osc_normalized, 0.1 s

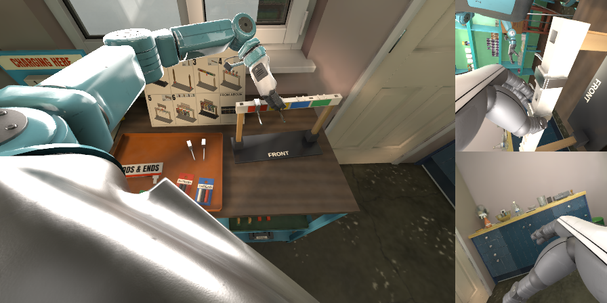R 232 -493 100, 93 16 -34, 25 -93 25, 96, tips 15 -12 123, 21 106 124, 4 106 125. L 556 195 228, 44 -46 -77, 71 71 -2, 25, tips 15 -23 125, 21 -63 126, 4 -63 125. Base. Head 38 55. Camera 107 44 603, 45 35 -82, 62 -79 0

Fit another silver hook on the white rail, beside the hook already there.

[0.000, 0.000, 0.000, 0.000, 0.000, 0.000, -1.00, 0.000, 0.000, 0.000, 0.000, 0.000, 0.000, 0.000, 0.000, 0.000, 0.000, 0.000, 0.000, 0.000, 0.000, 0.000, 0.43, 0.000, 0.000, 0.000, -0.001, -0.007, 0.000, 0.002, -0.007, 0.000, 0.000, 0.000, 0.000, 0.000, 0.000]
